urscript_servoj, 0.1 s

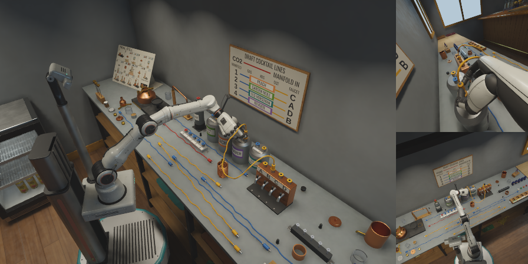R joints -18 49 48 -86 87 125, 909 50 1020, 75 -16 -65, -19 -98 3, 3, tips 25 49 155, 25 83 157, 9 64 88, -14 62 79, -31 60 71. Torso joints 388. Base. Camera 412 -1142 2029, 13 78 -61, 98 -21 -6
servoj([-0.3228, 0.8524, 0.8365, -1.5023, 1.5230, 2.1752])
rq_move(249)
set_thumb([0.025, 0.049, 0.155])
set_index([0.025, 0.083, 0.157])
set_middle([0.009, 0.064, 0.088])
set_ring([-0.014, 0.062, 0.079])
set_little([-0.031, 0.060, 0.071])
set_torso([0.388])
set_base([0.000, 0.000, 0.0000])

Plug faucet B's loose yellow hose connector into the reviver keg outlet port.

rq_move(255)
set_thumb([0.026, 0.061, 0.150])
set_index([0.027, 0.071, 0.150])
set_middle([0.009, 0.065, 0.086])
set_ring([-0.015, 0.062, 0.077])
set_little([-0.031, 0.060, 0.070])
set_base([0.000, 0.000, 0.0002])
